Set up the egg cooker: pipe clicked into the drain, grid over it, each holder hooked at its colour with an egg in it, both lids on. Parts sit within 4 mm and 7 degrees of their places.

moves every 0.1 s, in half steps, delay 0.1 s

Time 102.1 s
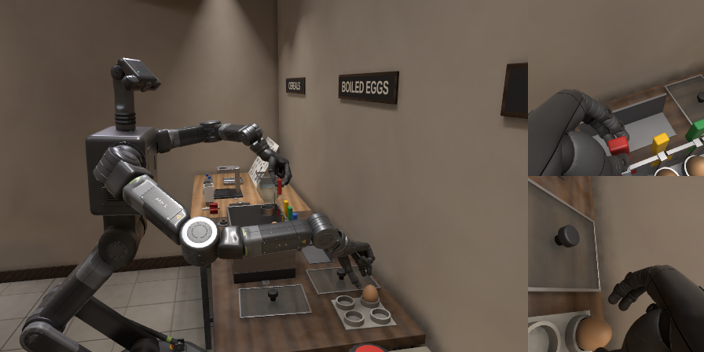C514 R564629489543589483552491585052t515513624i524580625m506581625r490540566l479539560e456587460 L509589587501588452401492485009t514465625i524442625m506440625r490457556l478458551e436549670

hold
hold
hold
R505508495 L499498498501494502500
R513522489502500501500 L499498498503488505500t504487496
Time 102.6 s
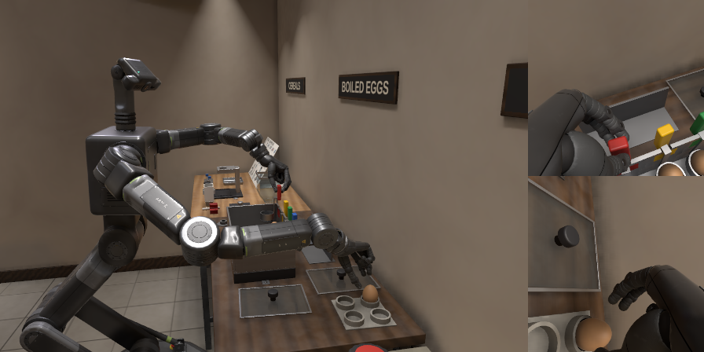C514 R564629489543589483552491585052t515513624i524580625m506581625r490540566l479539560e457587461 L509592587501588452401492485009t514465625i524442625m506440625r490457556l478458551e436549670

R518532488 L499498496505486505500
R517534492 L502500499505486505500
R516532496500500500500 L510508501
R513528497t500503500i500497500m500497500 L520516503
R507518498t500509500i500492500m500492500 L521522506
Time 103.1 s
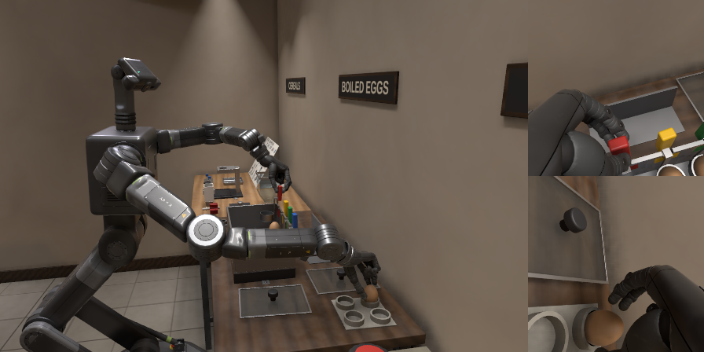C514 R568638486542589484552490585052t515513624i524580625m506581625r490540566l479539560e461587468 L511593587502589455404489475009t515465625i524441625m506440625r490457556l478458551e439549667

Rt500512500i500488500m500488500 L515520504
Rt500512500i500488500m500488500 L505518503
Rt500498500i500497500m500488500 L499516502
Rt501503499i499498499m500500499 L498516501
Rt501510498i499497499m500501499r500500498l500501498 L498516501
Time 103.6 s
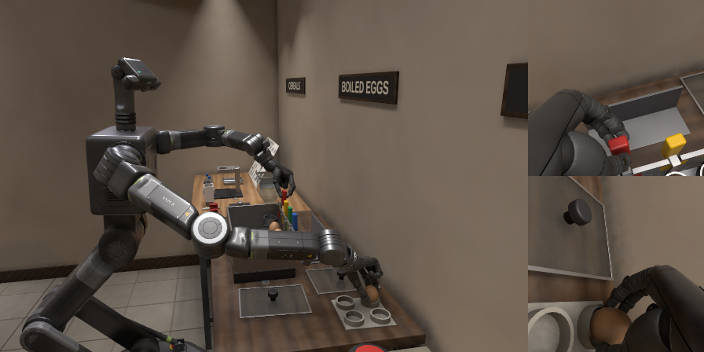C514 R569639486543589484552490585037t515517625i525571626m506568626r490540566l479539560e461587469 L514598587501589455404489475009t515465625i524441625m506440625r490457556l478458551e439552666

Rt501516497i499497499m500501498r500500497l501500497 L496516499501498496500
Rt501511498m500499499l501501497 L492514500500498492500
Rt501510498i499494499m500496499r500500497l501501497 L488512499501500490500t501487496
Ri499493499m500495499r500500497 L487512501501500490500
Rl500500498
